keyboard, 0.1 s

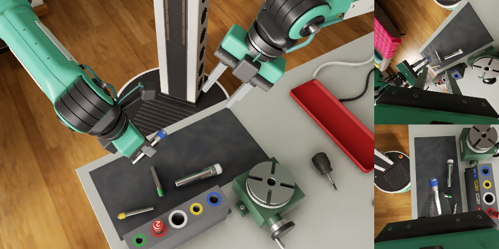R -82 657 400, 40 90 17, 57 -10 -81, 16. L 63 524 436, -48 88 -6, 82 42 -38, 42. Camera 785, 0 82 57, 100 0 0

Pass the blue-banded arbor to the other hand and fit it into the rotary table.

R> d8 r5 w3 i2 e2 l3 x16
